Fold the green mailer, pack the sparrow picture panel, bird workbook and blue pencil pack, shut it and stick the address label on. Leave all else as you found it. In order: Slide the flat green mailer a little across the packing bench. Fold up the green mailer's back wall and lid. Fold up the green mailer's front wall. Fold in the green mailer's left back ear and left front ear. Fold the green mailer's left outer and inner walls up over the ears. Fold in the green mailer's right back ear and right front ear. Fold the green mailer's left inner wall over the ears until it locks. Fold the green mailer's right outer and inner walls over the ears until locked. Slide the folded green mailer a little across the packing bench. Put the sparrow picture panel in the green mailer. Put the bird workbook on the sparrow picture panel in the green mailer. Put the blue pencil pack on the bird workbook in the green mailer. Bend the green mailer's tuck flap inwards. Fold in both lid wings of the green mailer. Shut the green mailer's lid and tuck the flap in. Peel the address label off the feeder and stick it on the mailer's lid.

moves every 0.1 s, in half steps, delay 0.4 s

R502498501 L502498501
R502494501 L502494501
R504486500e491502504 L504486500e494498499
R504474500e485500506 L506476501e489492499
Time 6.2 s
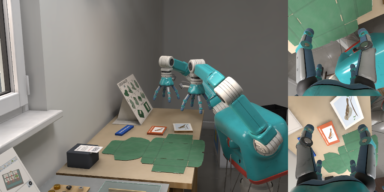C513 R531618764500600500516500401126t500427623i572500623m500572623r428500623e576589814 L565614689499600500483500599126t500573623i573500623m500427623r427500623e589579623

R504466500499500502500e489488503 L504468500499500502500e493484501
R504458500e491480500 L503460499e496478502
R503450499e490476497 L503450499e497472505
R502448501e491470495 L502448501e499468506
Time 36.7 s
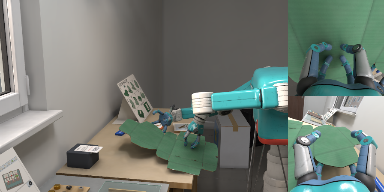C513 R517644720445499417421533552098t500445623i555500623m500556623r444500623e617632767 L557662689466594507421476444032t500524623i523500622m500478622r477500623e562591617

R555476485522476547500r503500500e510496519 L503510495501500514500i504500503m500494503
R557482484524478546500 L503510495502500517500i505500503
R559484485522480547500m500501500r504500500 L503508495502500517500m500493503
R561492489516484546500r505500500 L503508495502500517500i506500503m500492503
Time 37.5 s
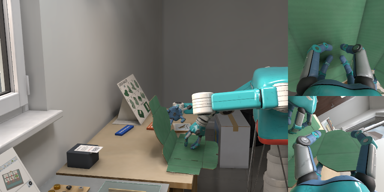C513 R538634714478498402411460520096t500445623i555500623m500554623r442500623e621632772 L557662689457590510423469444031t500524623i521500622m500479622r477500623e562592618

R536534502511462538500e471484490 L506504497504500525500i509500504
R526538503515456534500r506500500 L507504495505500528500i509500503m500489503
R520536505517456530500 L509504496505500528500i509500503m500489503
R512534502521458528500r501500500 L509504496506500526500i510500503m500489503
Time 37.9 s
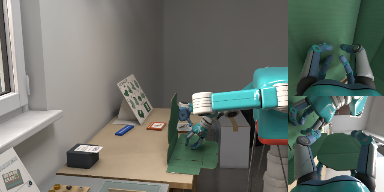C513 R551636712488501401430429508097t500445623i555500623m500555623r443500623e629637774 L558662689446583512428461443031t500524623i521500622m500479622r477500623e562592619

R510534503524460527500 L508504498504500525500i510500502m500489503
R510526503525460525500r499500500 L508504498504500525500m500488503
R509524505525462521500r496500500 L508506498505500524500i510500502
R506522506527466518500r492500500 L506506497505500516500m500488502
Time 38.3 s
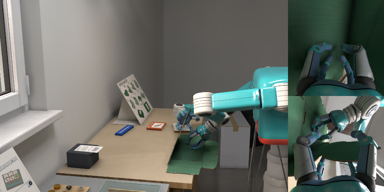C513 R558644713517511402454413482097t500445623i555500623m500555623r450500623e620632771 L559662689430570515437450441032t500524623i522500624m500478623r477500623e564594623

R504522505528470516500r490500500 L504506498501500510500
R504522505527476513500m500499500r487500500 Li509500501
R504520505525482509500r484500499
R502518504518488505500m500496501r481500499
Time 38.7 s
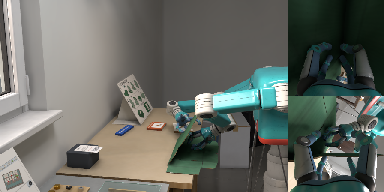C513 R561650714541533415481412457097t500445623i555500623m500555623r454500623e610624766 L560661689418555518447441439033t500524623i523500624m500477624r477500623e566597627

R502516501r478500498 Li508500501m500489501
R502508501494516490500m500494502r476500498
R498500499478536478500m500493502r473500497 L503508499499500497500i508500501
R494488494469548469500r472500496 L501508498497500489500e496492495
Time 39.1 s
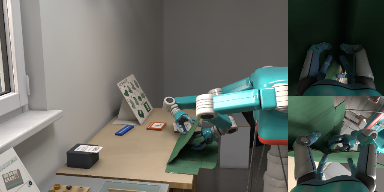C513 R562652715552550431502419442100t500445623i555500623m500558622r457500623e605618763 L560661688416551518450439438034t500524623i524500624m500476624r477500623e567598628

R487480490468556463500m500497501r471500496 L498508499495500476500
R479470493468558454500m500501500r480500495e556550527 L496508500493500468500
R471462495471558447500r504500501e553542523 L494508499492500461500i508500501
R461460496475554442500m500502499r515500503e546534517 L493508501491500456500
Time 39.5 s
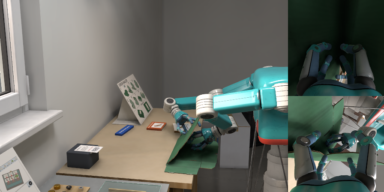C513 R562651715548542423492414449097t500445623i555500623m500556623r455500623e607621764 L560661688416551518450440438034t500524623i524500624m500477623r477500623e567598628

R453462498482548439500r516500503 L493510501491500456500
R446466502487540438500r511500502 L496508500493500464500i507500502
R441474503490534437500 L498508499495500472500m500489503
R438484504489530439500 L498510499496500475500i507500503
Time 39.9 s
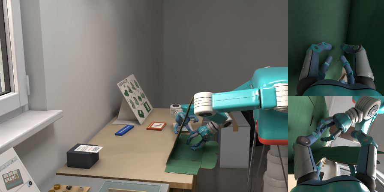C513 R556645712518510402448416482095t500445623i555500623m500554624r428500620e618631769 L559662689429569515438449441034t500524623i524500623m500476622r477500623e564594623

R440492508486526444500 L498510499496500475500
R450498520487524454500 L501508498497500485500m500489504
R462504534492524466500 L503508499498500495500i507500503
R479502550499526474500e522494533
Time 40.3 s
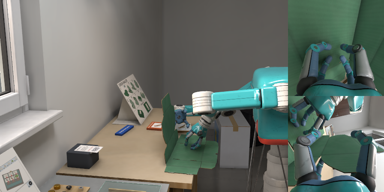C513 R543638713487498401415449512097t500445623i555500623m500555623r443500623e622634771 L557662689451586510426464443034t500524623i524500622m500476622r477500623e562591619

R491500561507530479500e537490553 L504506498499500497500
R500498576518534485500e553482569 L500486488496500482500
R510496579524534491500 L497468480493500468500
R511494550516522495500 L498470487495500476500i499500500m500497501
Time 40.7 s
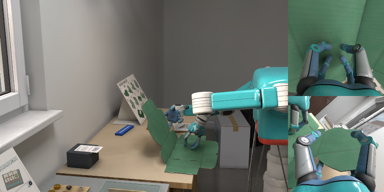C513 R532638717467498406407484533097t500445623i555500623m500555623r445500623e621633771 L557663689461592509422472444034t500524623i524500623m500476623r477500623e562591617

R506496517505508498500 L500486496i495500499m500507498
Li494500498m500509497
hold
L502496492t500504500i502500499m500500499r496500500
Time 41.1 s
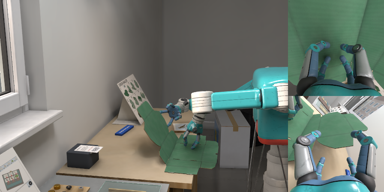C513 R530638733445513417416490554097t500445623i555500623m500555623r445500623e631629785 L556660687473596506419480445043t500524623i530500625m500468626r477500623e561589614

L496492454498500495500t500512500i511500500m500490500r487500500
L488490412496502486500t500517500i517500500m500484500r482500500
L484490394496502482500
L484492394496502482500
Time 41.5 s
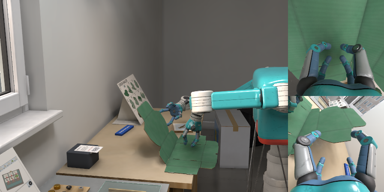C513 R531638736443515420418489556097t500445623i555500623m500555623r445500623e633628787 L556658686477597505418483445036t500524623i525500624m500474624r477500623e561589614

L484494399496502482500
L481496400496502482500e511486412
L477498399496502486500m500499500e516484415
L475498398497502489500e521488418
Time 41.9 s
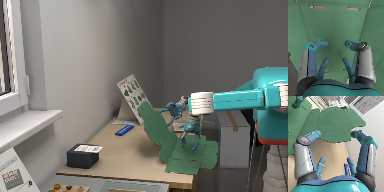C513 R531638735443515420418489556097t500445623i555500623m500555623r445500623e633628787 L554657671485599503416489446063t500539624i538500624m500462624r462500623e559587598

L471502394e527492421
R500498496498498499500 L469508393e532490419
R493504475488492493500 L472512411
R487510454479484488500 L480514434
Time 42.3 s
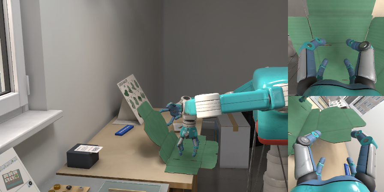C513 R531638735443515420418489556097t500445623i555500623m500555623r445500623e633628787 L549657648497600501415498448069t500541624i542500623m500459623r458500623e561584578

R486506448479482493500 L488516461
R491502451483484497500 L496520479
R497498457487486502500 L499524490
R502496460492486507500 L500526496
